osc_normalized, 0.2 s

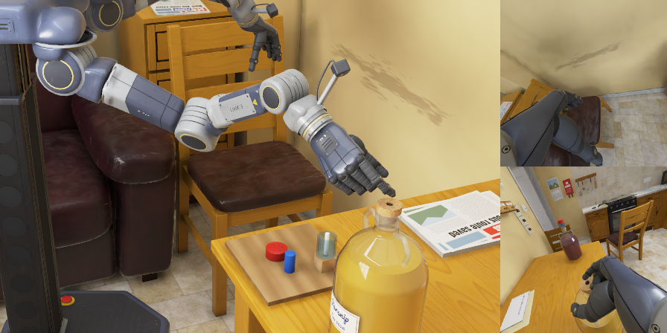R 681 -569 347, 78 -2 -62, -2 -100 1, 33, tips 15 14 124, 15 80 125, 7 43 74, -10 40 66, -21 39 59. L 520 235 271, 3 -5 -100, -63 -77 2, 96, tips 15 12 123, 21 -106 124, 4 -106 125, -13 -107 122, -28 -104 102. Base. Camera 398 -1660 950, 4 88 -47, 100 -3 2

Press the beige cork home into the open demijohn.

[-0.002, 0.001, 0.000, 0.003, -0.003, -0.008, 0.32, 0.000, 0.000, 0.000, 0.000, 0.000, 0.000, 0.000, 0.000, 0.000, 0.000, 0.000, 0.000, 0.000, 0.000, 0.000, 0.000, 0.000, 0.000, 0.000, 0.000, 0.000, -1.00, 0.000, 0.000, 0.000, 0.000, 0.000, 0.000, 0.000, 0.000, 0.000, 0.000, 0.000, 0.000, 0.000, 0.000, 0.000, 0.000, 0.000, 0.000]
